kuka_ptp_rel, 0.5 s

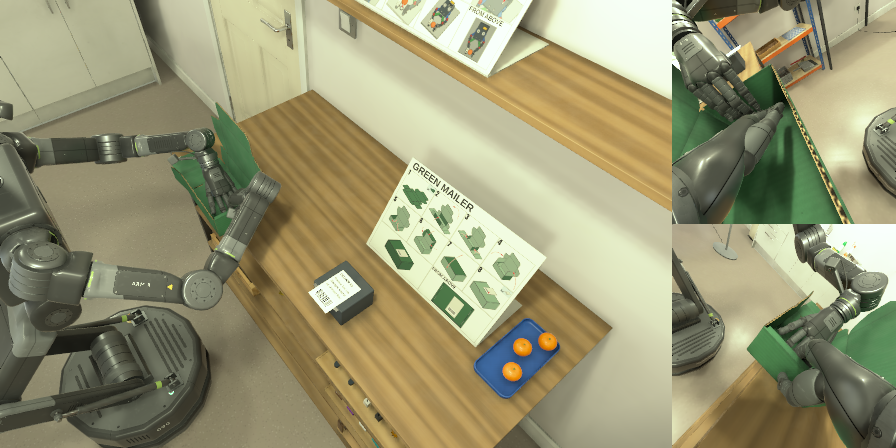R joints 61 27 -42 74 87 -95 -68, 518 -141 860, 0 0 -100, -22 98 0, 16, tips 20 54 116, 20 84 129, 4 86 126, -12 85 123, -27 90 109. L joints 59 16 -53 73 83 -79 -45, 493 -1 808, -15 -4 -99, -2 100 -3, 29, tips 55 -104 75, 27 -141 101, 4 -154 101, -18 -145 97, -40 -123 85. Torso joints 251. Base. Camera 204 -1021 1932, 38 51 -78, 80 -60 0

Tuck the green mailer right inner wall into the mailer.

R: GRIP(73.7)
R: SET_thumb({thumb_x -2.7, thumb_y -29.4, thumb_z 3.9})
R: SET_index({index_x 1.3, index_y 15.5, index_z -5.5})
R: SET_middle({middle_x -0.1, middle_y -5.3, middle_z -1.0})
R: SET_ring({ring_x 0.0, ring_y -1.8, ring_z -0.2})
R: SET_little({little_x -0.3, little_y -2.9, little_z 1.5})
L: GRIP(25.8)
L: SET_middle({middle_x 0.0, middle_y 1.0, middle_z 0.5})
L: SET_ring({ring_x 0.0, ring_y -1.0, ring_z -0.3})
